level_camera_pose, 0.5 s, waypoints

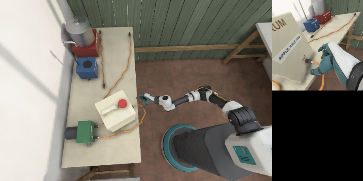R 49 1093 308, -72 59 -37, -46 0 89, 55, tips 15 -1 124, 15 94 126, 6 44 74, -10 40 66, -21 39 59. Base. Camera 2021, 2 93 36, 100 -2 0
R512773327428559463454500589055t500500500i500500500m500500500r500500500l500500500 B500500500

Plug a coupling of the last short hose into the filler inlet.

R512773327428559463454500589054r500499499l500500499 B500501500
